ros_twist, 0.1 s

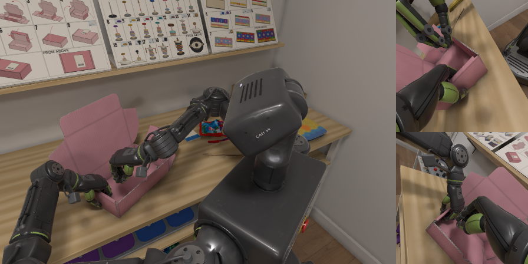R 456 75 880, 24 11 -96, 88 39 27, 0, tips 15 40 125, 21 51 126, 4 50 125, -12 51 122, -28 53 110. L 511 133 778, 1 -1 -100, 11 99 -1, 3, tips 18 -42 123, 24 -62 124, 4 -58 124, -13 -55 121, -28 -60 109. Base. Camera -79 387 1466, 49 -66 -57, -79 -61 2

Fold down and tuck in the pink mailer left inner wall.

right_twist: {linear: {x: 0.000, y: 0.000, z: 0.000}, angular: {x: 0.00, y: 0.00, z: 0.00}}
right_gripper: {position: 0.000}
right_thumb: {thumb_x: -0.001, thumb_y: 0.018, thumb_z: -0.003}
right_index: {index_x: 0.000, index_y: 0.000, index_z: 0.000}
right_middle: {middle_x: 0.000, middle_y: 0.000, middle_z: 0.000}
right_ring: {ring_x: 0.000, ring_y: 0.000, ring_z: 0.000}
right_little: {little_x: 0.000, little_y: 0.000, little_z: 0.000}
left_twist: {linear: {x: 0.000, y: 0.000, z: 0.000}, angular: {x: 0.00, y: 0.00, z: 0.00}}
left_gripper: {position: 0.000}
left_thumb: {thumb_x: 0.000, thumb_y: 0.000, thumb_z: 0.000}
left_index: {index_x: 0.000, index_y: 0.000, index_z: 0.000}
left_middle: {middle_x: 0.000, middle_y: 0.000, middle_z: 0.000}
left_ring: {ring_x: 0.000, ring_y: 0.000, ring_z: 0.000}
left_little: {little_x: 0.000, little_y: 0.000, little_z: 0.000}
cmd_vel: {linear: {x: 0.000, y: 0.000}, angular: {z: 0.00}}
